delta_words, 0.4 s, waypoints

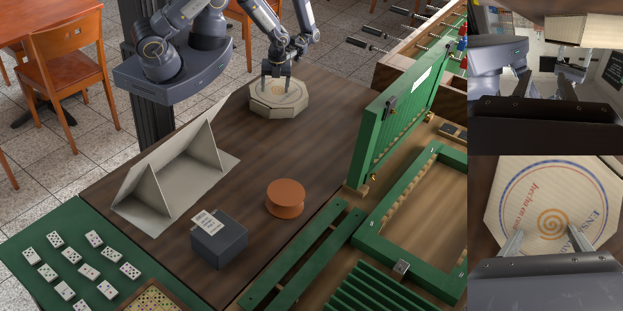R 161 980 1453, 0 100 0, 100 0 -10, 80. L 199 944 1649, -65 1 -76, 76 -2 -65, 46. Base. Camera 1046, 0 68 74, 100 0 0

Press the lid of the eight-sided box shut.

R right 1 up 13 near 1 tipaway 0 close 24 L left 1 tipaway 0 B500499500
